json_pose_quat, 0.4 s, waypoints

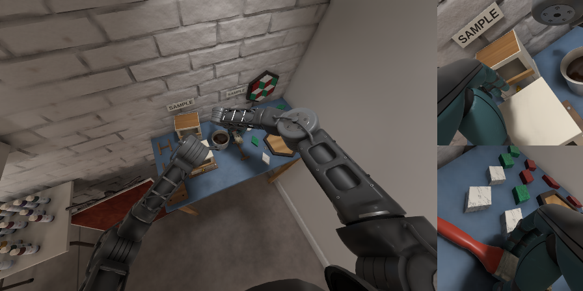R 621 -297 20, -5 0 -100, -6 -100 0, 43, tips 15 17 124, 24 75 125, 6 76 125, -10 40 66. L 526 -42 160, -1 0 -100, -100 1 1, 96, tips 15 12 123, 21 -106 124, 4 -106 125, -12 -107 122. Camera 220 -25 737, 44 -18 -88, -38 -93 0
{"right": {"position": [0.621, -0.297, 0.020], "rotation": [0.002, 0.999, -0.031, -0.024], "gripper": 0.043, "thumb": [0.015, 0.017, 0.124], "index": [0.024, 0.075, 0.125], "middle": [0.006, 0.076, 0.125], "ring": [-0.010, 0.040, 0.066]}, "left": {"position": [0.526, -0.042, 0.160], "rotation": [0.002, 0.704, -0.710, -0.004], "gripper": 0.096, "thumb": [0.015, 0.012, 0.123], "index": [0.021, -0.106, 0.124], "middle": [0.004, -0.106, 0.125], "ring": [-0.012, -0.107, 0.122]}}

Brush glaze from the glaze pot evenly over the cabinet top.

{"right": {"position": [0.621, -0.297, 0.019], "gripper": 0.032, "thumb": [0.015, 0.023, 0.124], "index": [0.024, 0.070, 0.125], "middle": [0.006, 0.070, 0.125]}, "left": {"position": [0.516, 0.038, 0.168], "rotation": [-0.006, 0.704, -0.710, 0.003], "middle": [0.004, -0.107, 0.125]}}
